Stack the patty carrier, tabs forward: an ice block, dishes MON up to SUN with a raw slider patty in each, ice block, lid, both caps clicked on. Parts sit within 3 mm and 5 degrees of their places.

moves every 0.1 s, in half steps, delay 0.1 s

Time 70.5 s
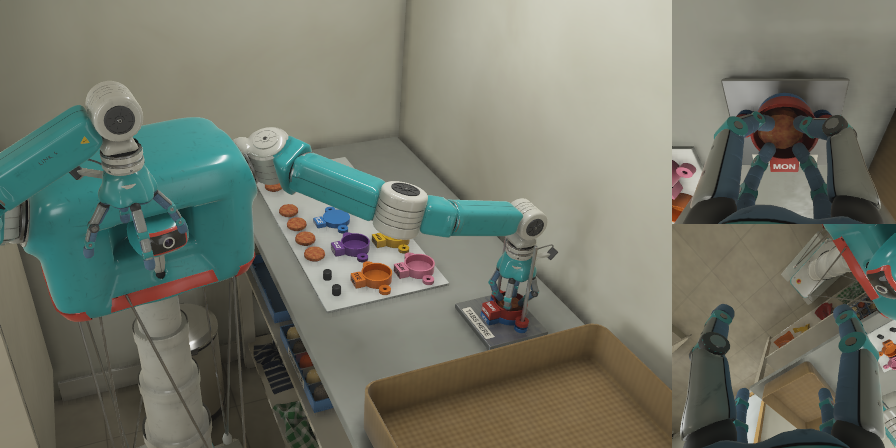C532 R424648480500600500589500545126t500427623i572500623m500572623r428500623e364628459 L602745565500600500590500457029t500522622i521500622m500479622r478500622e534675547

hold
L499500502t500503502i505500502m500496502r497500502
Li505500502
Li506500502m500494502r496500502
L499502502i505500502m500494502r499500500
L501504498i506500502m500494502
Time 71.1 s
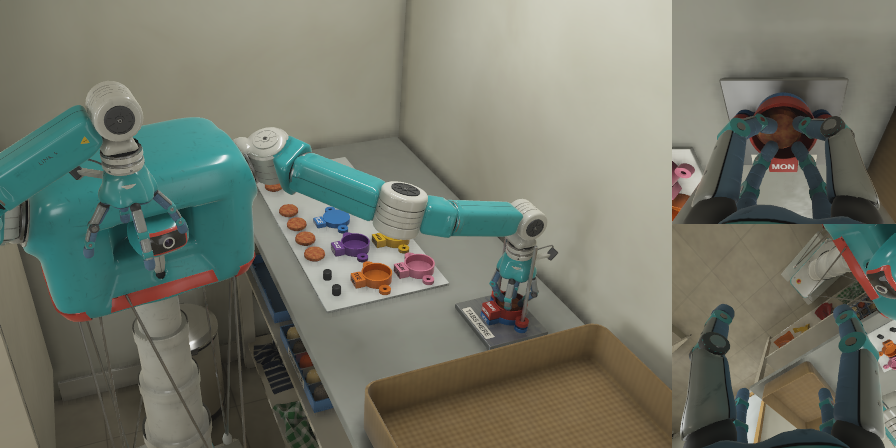C532 R424648480500600500589500545126t500427623i572500623m500572623r428500623e364628459 L602745564500600500590500457028t500522623i520500622m500481622r478500623e534675547

L501504498i505500503
L501504498i505500502m500495502
L501504498i505500502m500495502
Li505500502
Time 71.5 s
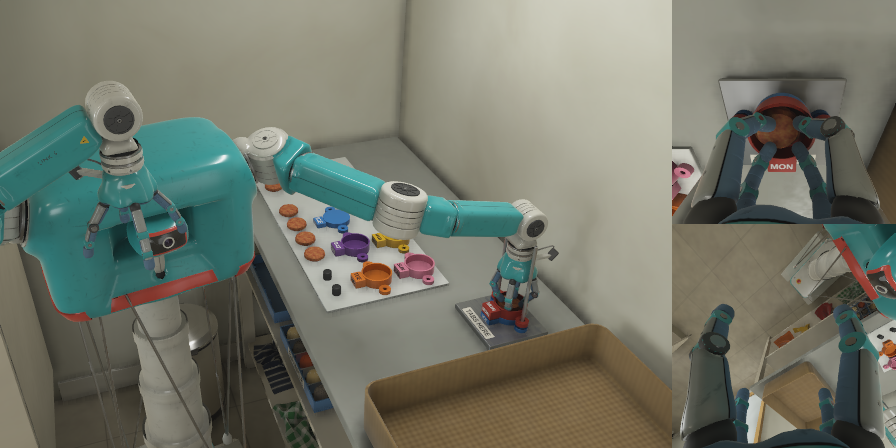C532 R424648480500600500589499545126t500427623i572500623m500572623r428500623e364628459 L603745564500600500590500457031t500522623i521500623m500478622r478500623e534676547

L500496500m500496502
L499488502t500504500i509500502m500491502r495500500
L501488503t500510500i516500501m500485501r489500500
Li509500499m500492499
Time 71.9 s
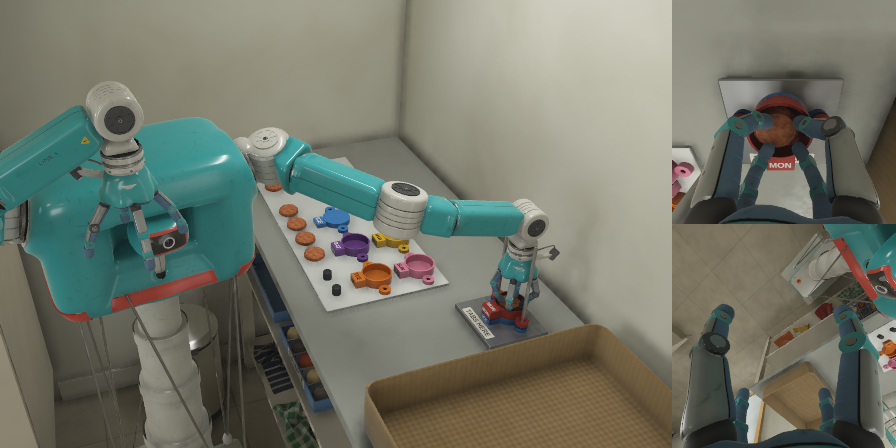C532 R424648480500600500589500545126t500427623i572500623m500572623r428500623e364628459 L603744564500600500590500457036t500523623i526500624m500474624r477500623e534675547

L499494502i503500499m500497499
Lt500503500m500501499
hold
hold
hold
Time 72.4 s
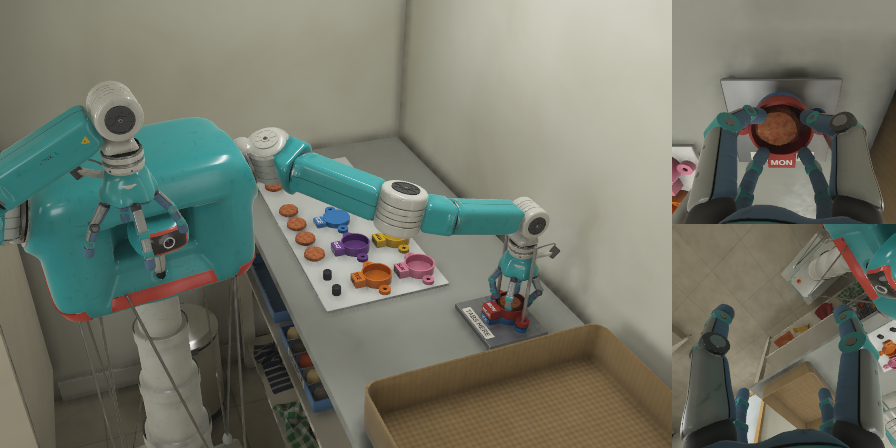C532 R424648480500600500589500545126t500427623i572500623m500572623r428500623e364628459 L603744564500600500590500457053t500533623i534500624m500467623r467500623e534675547

L498496503t500495500i494500500m500506500r504500501
L496496507
Lr505500500
Lt500496499i493500498m500506498r506500498
Lt500499500i499500500m500501500r502500500
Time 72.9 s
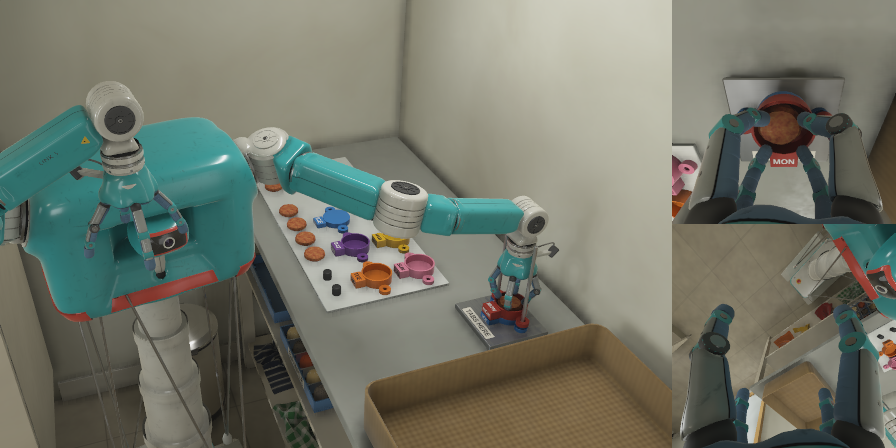C532 R424648480500600500589500545126t500427623i572500623m500572623r428500623e364628459 L602743564500600500590500457042t500528623i528500624m500472623r471500623e534674547

Lm500499500
Lt500501500
Li501500500
L499498502
L499504502
L499512502
L499512502
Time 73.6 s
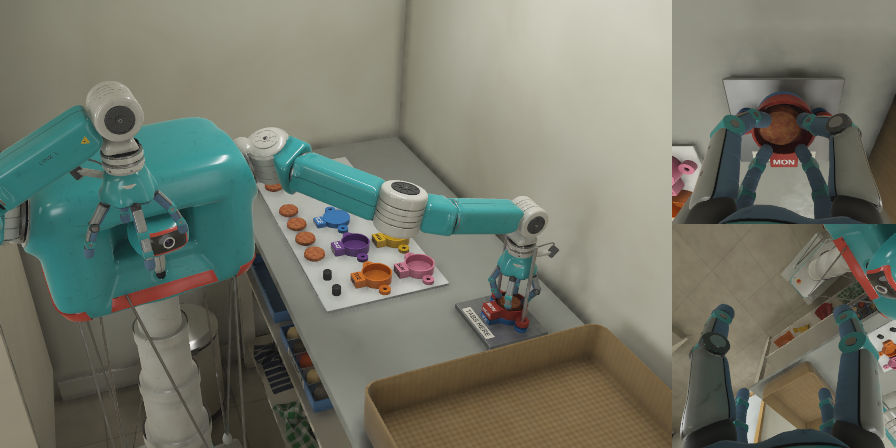C532 R424648480500600500589500545126t500427623i572500623m500572623r428500623e364628459 L602744564500600500590500457042t500527623i527500623m500472623r472500624e534675547

L499508502
hold
Li502500501
Lt500496500i498500501m500504500r505500499
Li497500501
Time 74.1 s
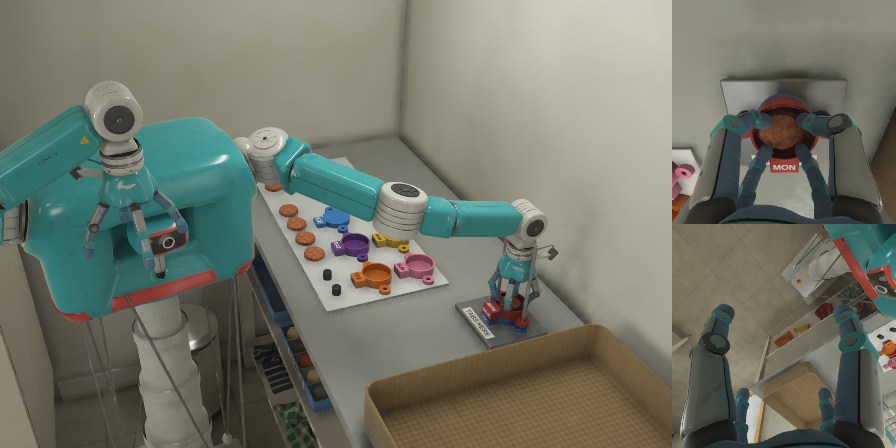C532 R424648480500600500589500545126t500427623i572500623m500572623r428500623e364628459 L603745565501600500590500457041t500527623i526500622m500472623r473500624e534676547

Lt500496500m500502500r504500500
Lt500499500i499500500m500504499r503500499
Lt500498499i496500499m500507498r505500498
hold
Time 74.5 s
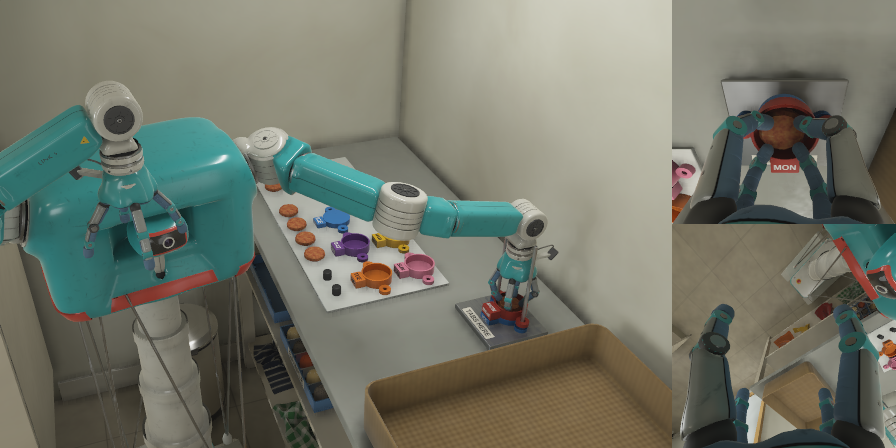C532 R424648480500600500589500545126t500427623i572500623m500572623r428500623e364628459 L603745565501600501590500457036t500523623i524500622m500474623r477500623e534676547

Li497500499
hold
Lm500505498
hold
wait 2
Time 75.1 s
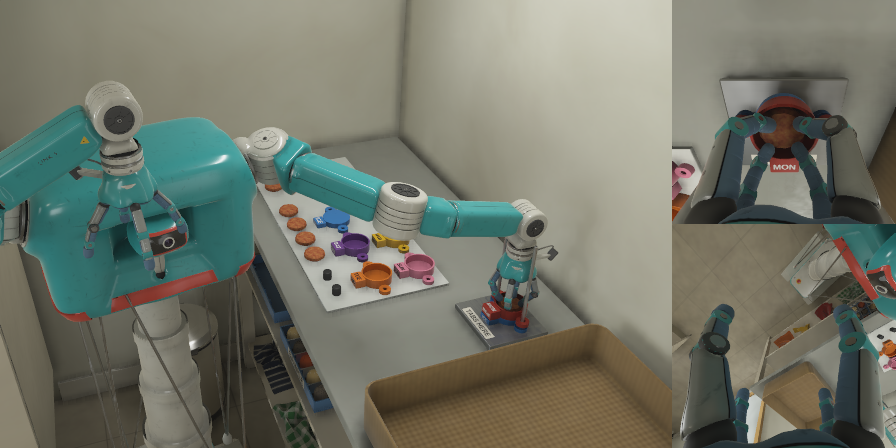C532 R424648480500600500589500545126t500427623i572500623m500572623r428500623e364628459 L602745564500600500590500457033t500522622i520500621m500476622r479500622e534676547

L500502500
L498502499
L499502497
L499502497
L498502499
L498500499
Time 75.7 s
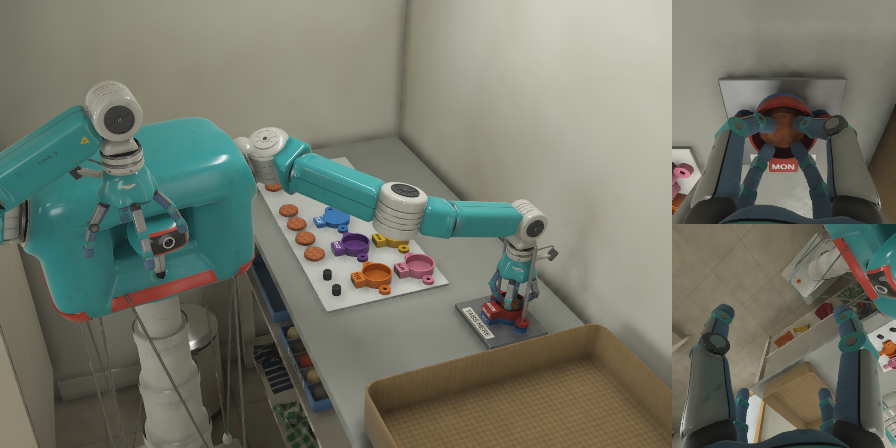C532 R424648480500600500589500545126t500427623i572500623m500572623r428500623e364628459 L602745564500600500590500457033t500523622i520500621m500476622r480500622e534676547

L498494499
L497486501
L499486502t500502500i503500500m500499500r497500500
L499490502t500507501i508500502m500492502r491500502
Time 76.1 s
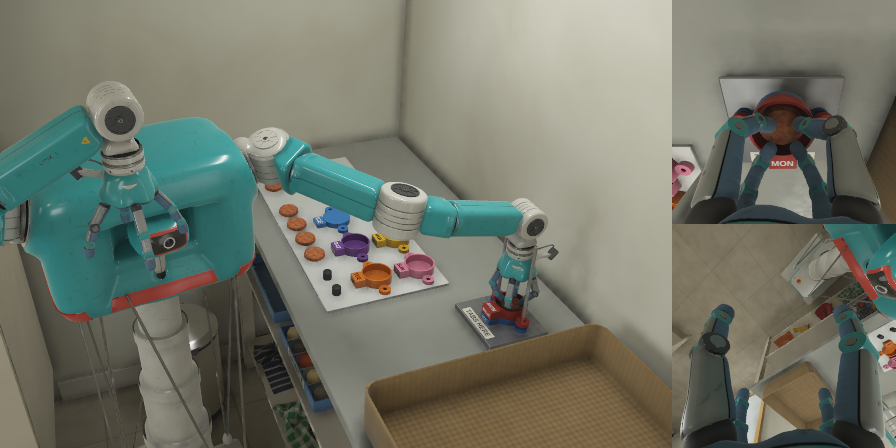C532 R424648480500600500589500545126t500427623i572500623m500572623r428500623e364628459 L602744564500600500590500457030t500522622i521500621m500479621r481500621e533675546

Lt500510501i511500502m500488502r487500502
Li510500502
hold
L499496502i503500500r497500500
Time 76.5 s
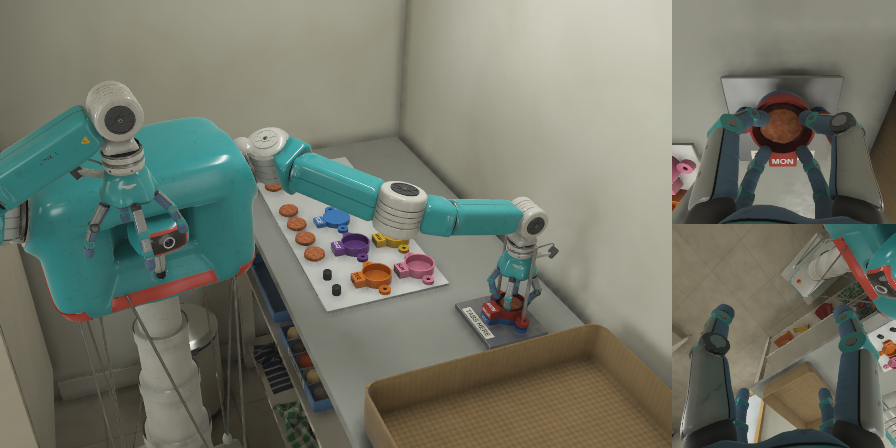C532 R424648480500600500589500545126t500427623i572500623m500572623r428500623e364628459 L602744564500600500590500457049t500532623i531500623m500469623r470500623e533675546

hold
Lr499500500
Lt500496500i495500500m500504500r504500500
L501496503t500497499i495500499m500504499r504500499
L502496505t500495499i492500498m500507498r507500498
Lt500499500i499500500m500501500r501500500
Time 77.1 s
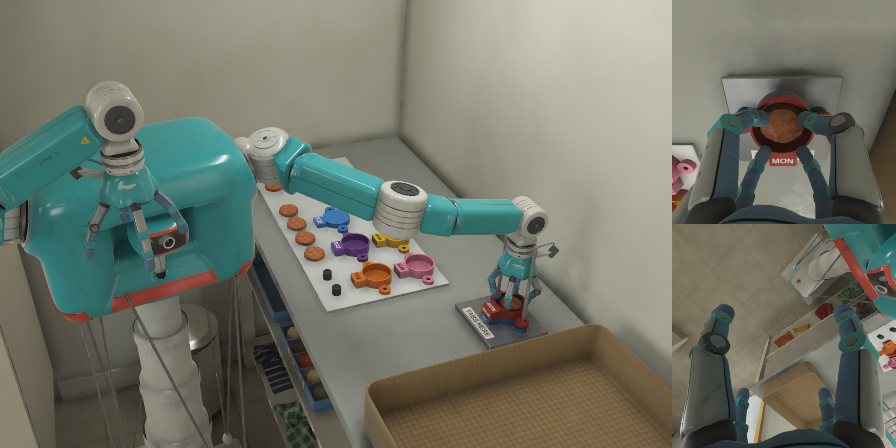C532 R424648480500600500589500545126t500427623i572500623m500572623r428500623e364628459 L602743564500600500590500457044t500529622i528500622m500472622r472500622e534675547

Lt500497499i495500499m500504499r504500499
Lt500500501i501500501m500499501r499500501
Lt500498500i497500500m500503500r503500500
Lt500502501i502500501m500498501r498500501
Lt500501501m500499501r499500501
L499498502
L499504502
L499510502i501500500
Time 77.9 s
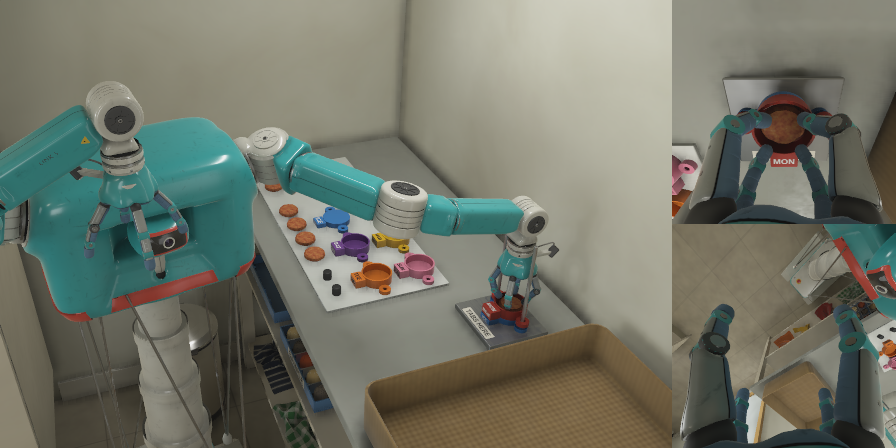C532 R424648480500600500589500545126t500427623i572500623m500572623r428500623e364628459 L602743564500600500590500457043t500528624i527500623m500472623r472500623e534675547

L499512502
L499508502
hold
Lt500500499
Lt500495499m500504500r504500500
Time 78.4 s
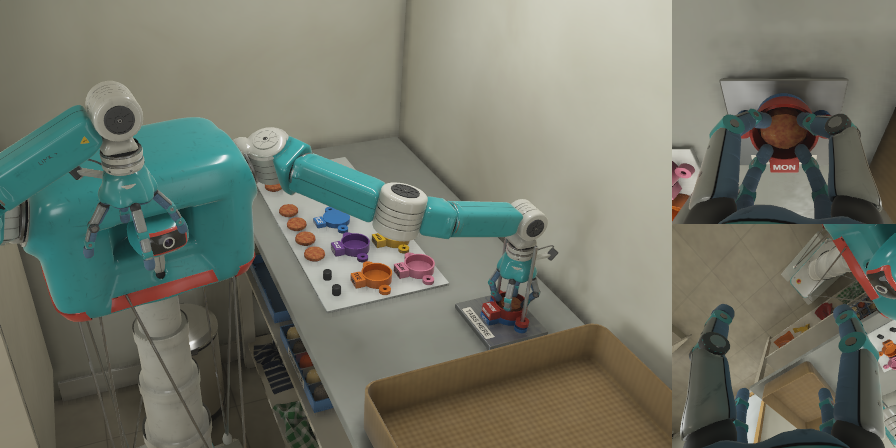C532 R424648480500600500589500545126t500427623i572500623m500572623r428500623e364628459 L602745565500600500590500457042t500528623i527500623m500473623r473500623e534676547

Lt500496499i497500499m500504499r504500499
Lt500494499i494500499m500507498r507500498
hold
Li494500498
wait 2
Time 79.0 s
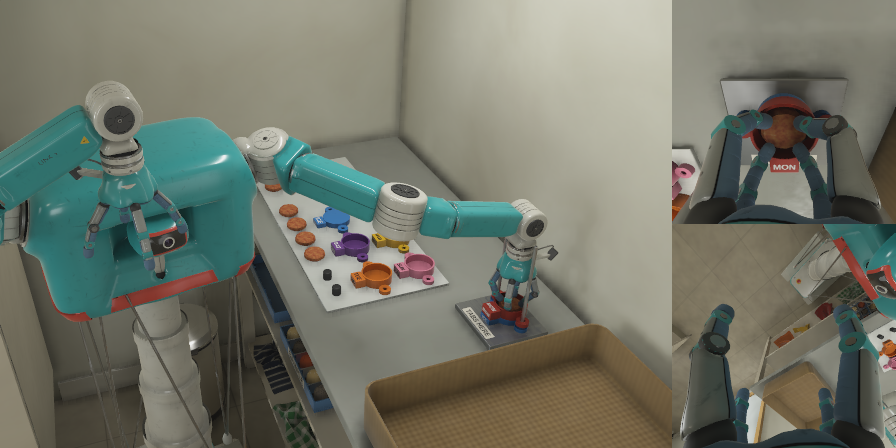C532 R424648480500600500589500545126t500427623i572500623m500572623r428500623e364628459 L602745565500600500590500457033t500523623i525500622m500477622r476500622e534676547

L498502499t500499499
Li496500499
Lm500503499
L497500501
L497494501
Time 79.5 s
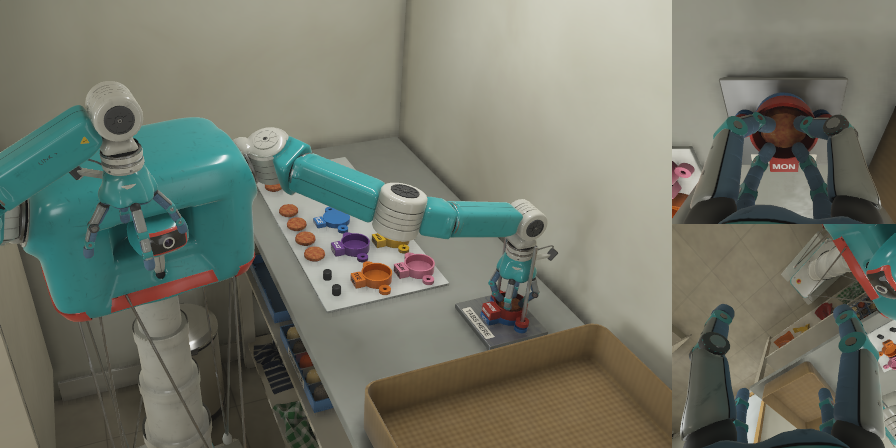C532 R424648480500600500589500545126t500427623i572500623m500572623r428500623e364628459 L602745564500600500590500457033t500523622i521500621m500477622r478500622e534676547

L499486502r502500499e501486498
L499484502t500501500i503500501m500498500r498500500
Lt500507501i508500502m500492501r492500501
L500494500t500510502i511500502m500489502r488500502
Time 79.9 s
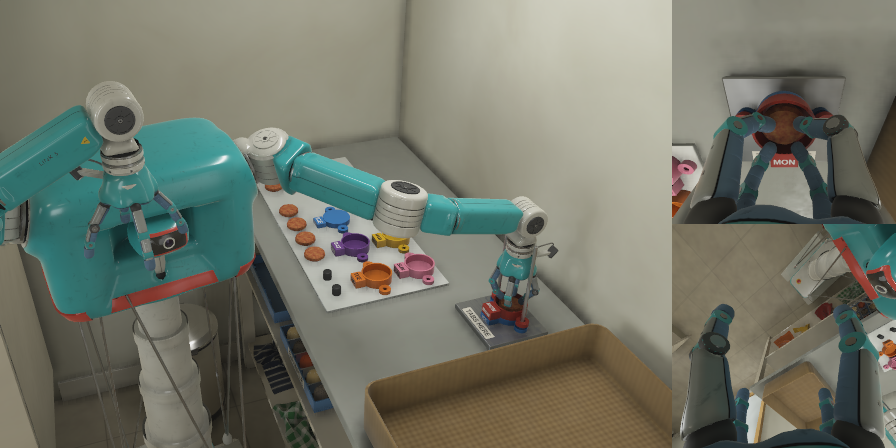C532 R424648480500600500589500545126t500427623i572500623m500572623r428500623e364628459 L602743564500600500590500457035t500525622i524500622m500477622r477500622e534674547

Lt500508501m500491501
Lm500494501
hold
hold
Li501500500
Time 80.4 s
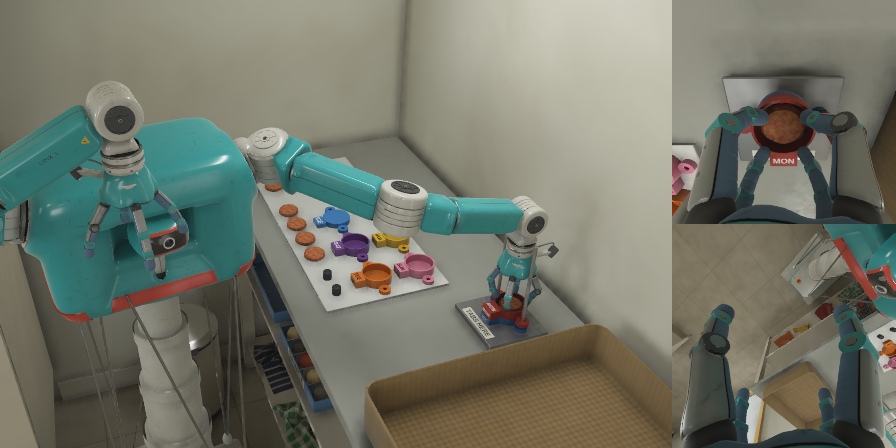C532 R424648480500600500589500545126t500427623i572500623m500572623r428500623e364628459 L602743564500600500590500457052t500533623i532500623m500468623r468500623e534674547

Lt500496500i496500500m500505500r504500500
Lt500497499i496500499m500505499r505500499
L498496503t500495499i493500498m500508498r508500498
Lt500499500i499500500m500501500r501500500
L499498502t500497499i495500499m500505499r505500499
Lt500500501i501500501m500499501r499500501
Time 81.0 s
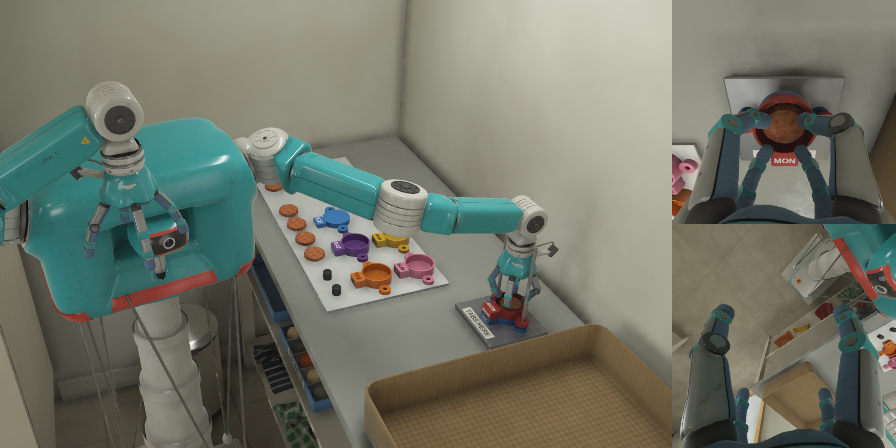C532 R424648480500600500589500545126t500427623i572500623m500572623r428500623e364628459 L602743565500600500590500457040t500528622i526500622m500474622r474500622e534674547

Lt500498500i497500500m500503500r503500500
Lt500500501i502500501m500498501r498500501
hold
L499498502
L499504502
L499510502m500499500r499500500
L499510502
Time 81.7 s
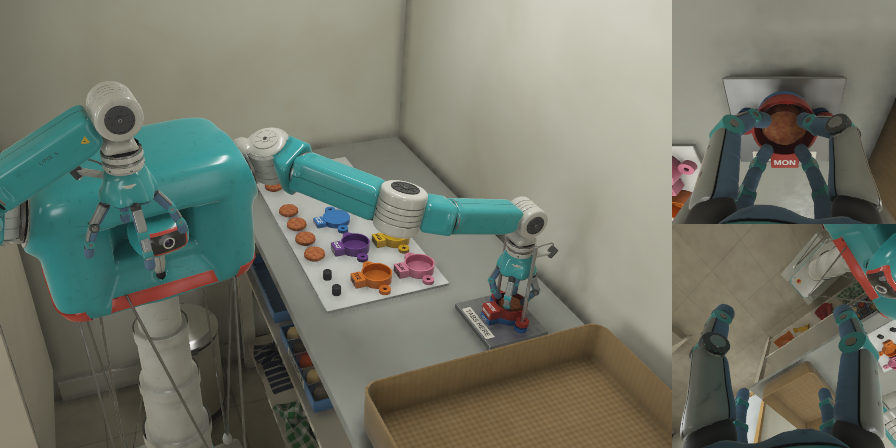C532 R424648480500600500589500545126t500427623i572500623m500572623r428500623e364628459 L602744565500600500590500457041t500527623i527500623m500473623r473500623e534674547

L500506500
L499504502
L499502502
hold
Lm500503500r503500500
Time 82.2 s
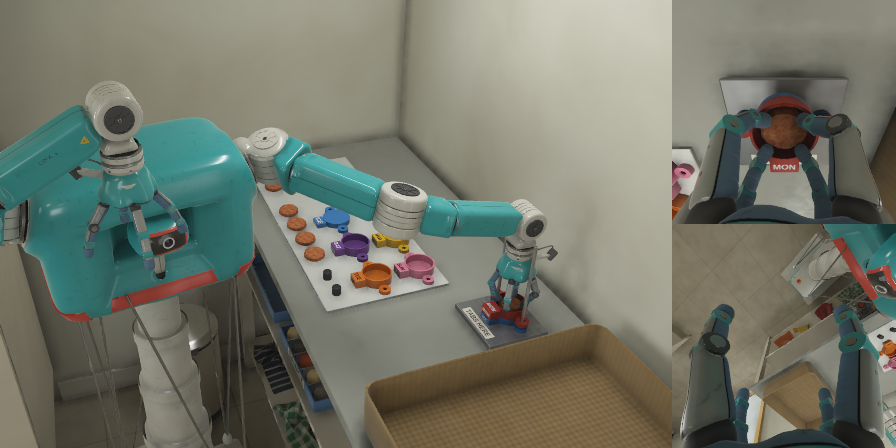C532 R424648480500600500589500545126t500427623i572500623m500572623r428500623e364628459 L602745564500600500590500457040t500527623i527500623m500474623r474500623e534675547

Lm500504500r504500500
Lt500499500m500501500r501500500
Lt500495498i494500498m500504498r504500498
Li493500498m500505498r505500498
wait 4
L497502501
hold
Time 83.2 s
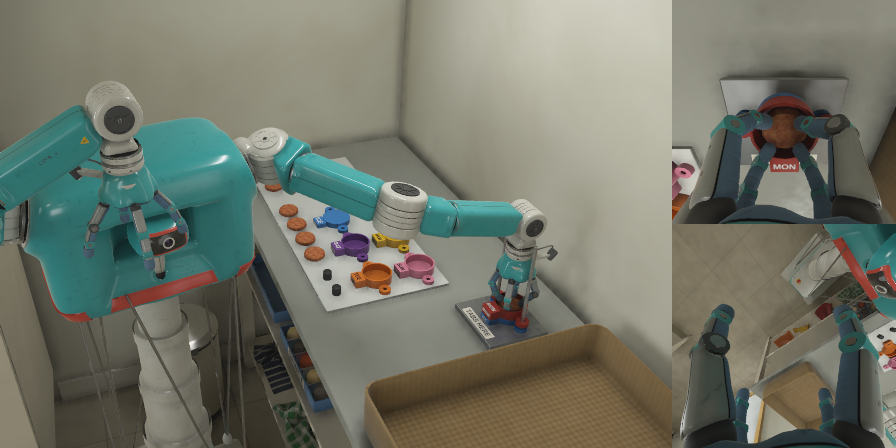C532 R424648480500600500589500545126t500427623i572500623m500572623r428500623e364628459 L602745565500600500590500457032t500524622i525500622m500478622r476500622e534675547

hold
L499494502
L499486502t500499500i496500499
L500486500t500502501i499500500m500497501r499500500
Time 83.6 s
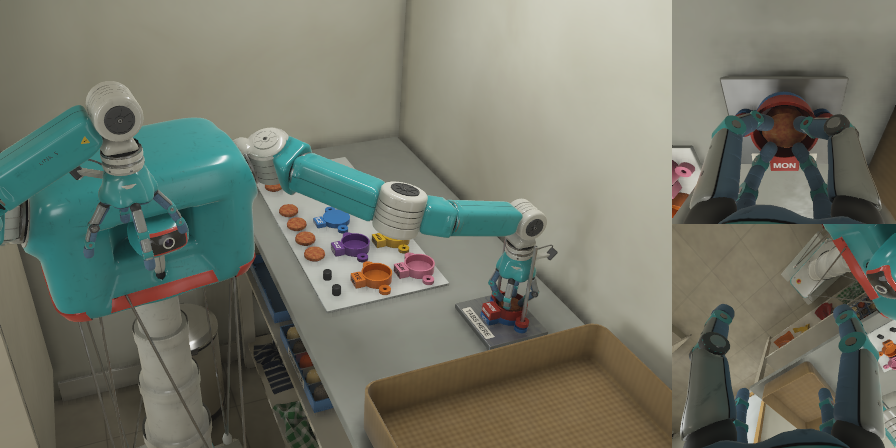C532 R424648480500600500589500545126t500427623i572500623m500572623r428500623e364628459 L602744564500600500590500457029t500523621i522500621m500480621r479500621e534675547

L498490499t500507501i507500501m500492501r492500501
L499494502t500509502i511500502m500488502r489500502
Lt500507501r490500501
Lr494500501
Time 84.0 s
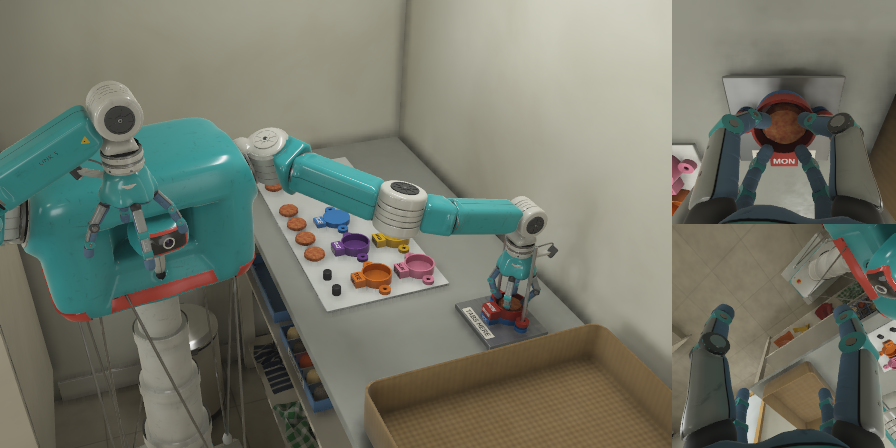C532 R424648480500600500589500545126t500427623i572500623m500572623r428500623e364628459 L602743564500600500590500457045t500530623i529500623m500472623r471500623e533674546

hold
Lt500501500
hold
L499492502
L499470502
L500444500
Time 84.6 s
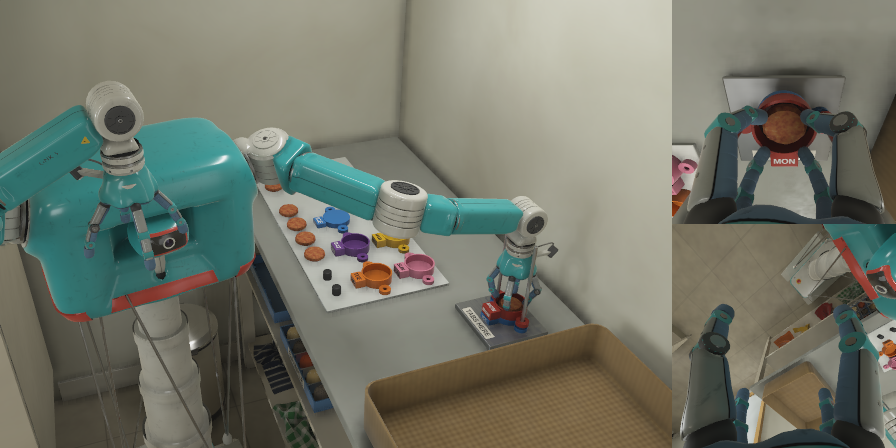C532 R424648480500600500589500545126t500427623i572500623m500572623r428500623e364628459 L602742564500600500590500457051t500533623i532500623m500468623r467500623e533673546

L499416502e499452493
L499396502e497438494
L497386501e495432497
L498384499
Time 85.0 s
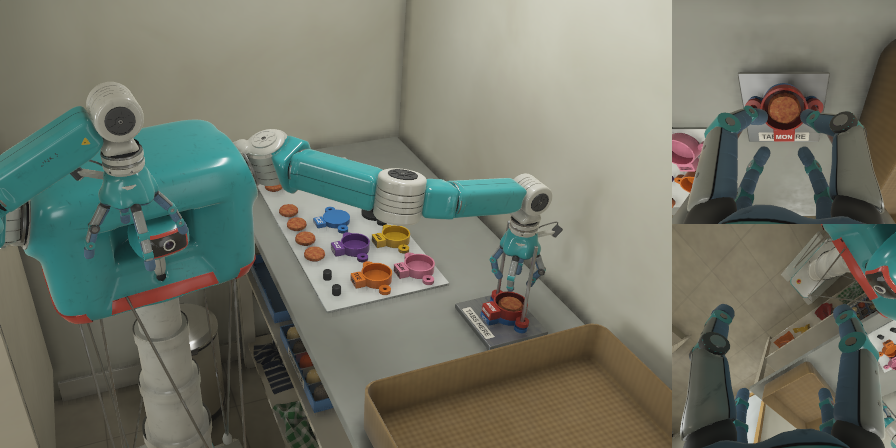C532 R424648480500600500589500545126t500427623i572500623m500572623r428500623e364627459 L602723564500600500590500457051t500533623i532500623m500468623r467500623e532660545

L499388502
L498388503t500504500i504500500m500496500r496500500
L480400512t500512500i513500500m500487500r488500500
L461416522t500516500i517500500m500483500r484500500e474446485
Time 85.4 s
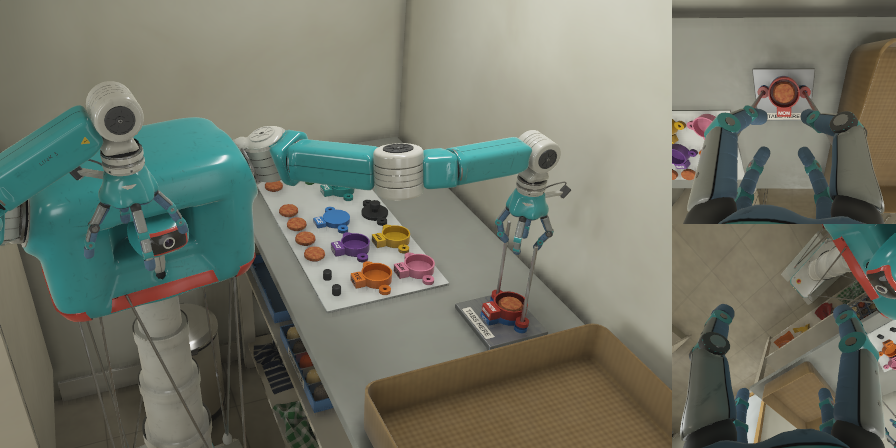C532 R424648480500600501589500545126t500427623i572500623m500572623r428500623e364628459 L601700565500600500590500457056t500535623i534500623m500466623r466500623e531649545

L434448536i513500500r487500500e461456467
L412482547500498500500e452470455
L403502551e452480455
L404510554e459488463
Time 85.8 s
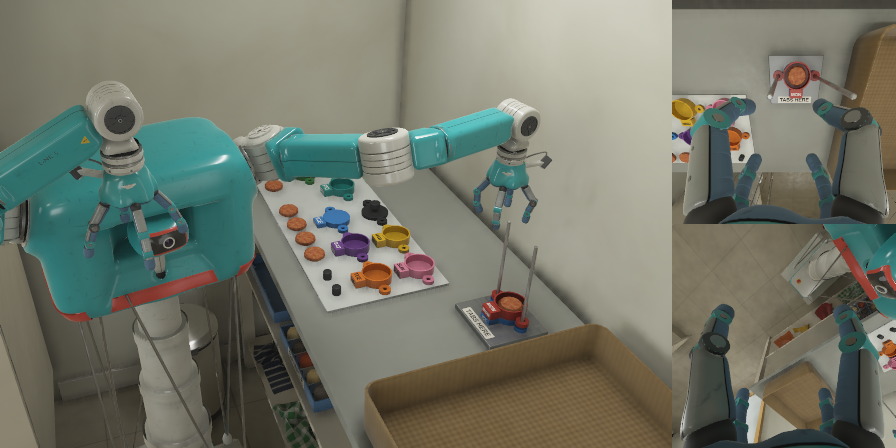C532 R424648480500600500589500545126t500427623i572500623m500572623r428500623e364628459 L586692573501600500590499457085t500549623i549500623m500451623r451500623e521641537

L406524553e466496470
L408540550e475506475
L416554547e482512479
L422564546502498501500
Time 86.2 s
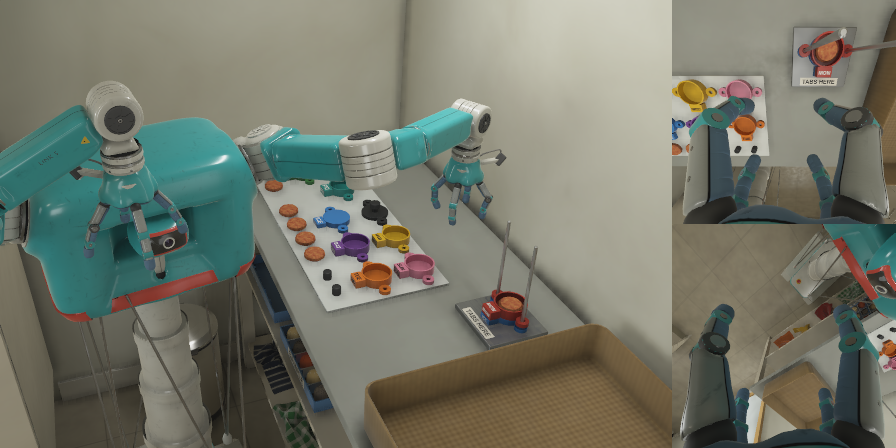C532 R424648480500600500589500545126t500427623i572500623m500572623r428500623e364628459 L568697582501600500590499457085t500549623i549500623m500451623r451500623e516640532

L427572541
L430576539
L433578538
L433578538500498500500
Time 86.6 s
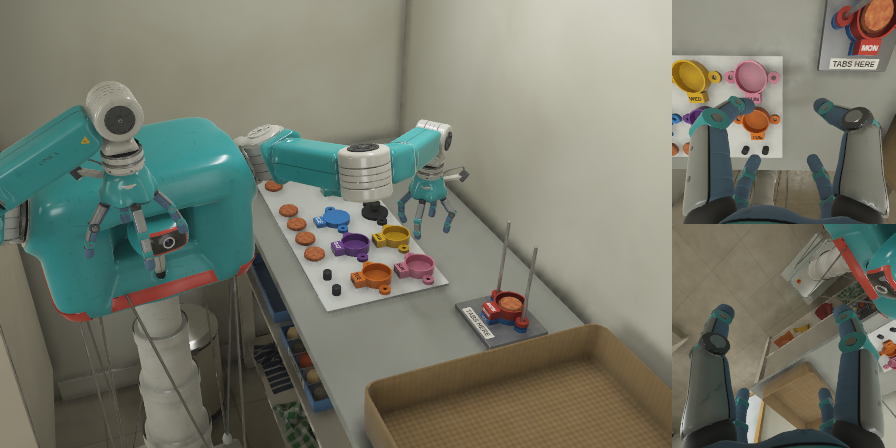C532 R424648480500600501589500545126t500427623i572500623m500572623r428500623e364628459 L550715592500600501591500458086t500549623i549500623m500450623r451500623e516648530

L433576538
L433576538
L438570537
L447558530
